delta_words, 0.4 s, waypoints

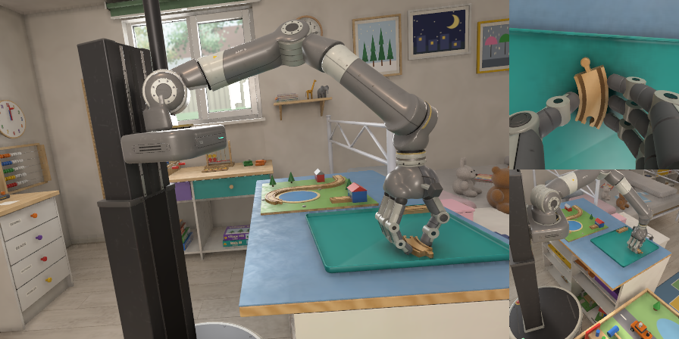R 337 314 682, 0 100 0, -100 0 3, 38, tips 0 -32 176, 30 25 178, 0 30 178, -30 26 178. Base. Camera 1121, -2 17 99, 100 10 0

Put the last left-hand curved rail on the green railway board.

R left 1 up 2 tipaway 0 close 18t500512497i500497499m500495499r500497499 B500500500
